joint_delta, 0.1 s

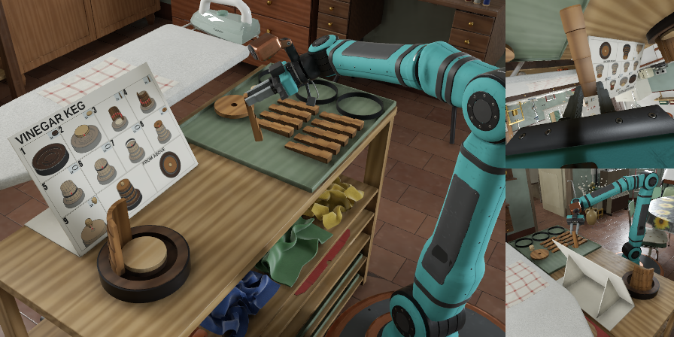R joints 24 -9 119 67 63 -94, 641 -59 185, 62 62 -48, -67 74 8, 25. Camera -172 965 938, 49 -63 -60, -79 -62 0

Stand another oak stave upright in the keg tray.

R529503553617558345489
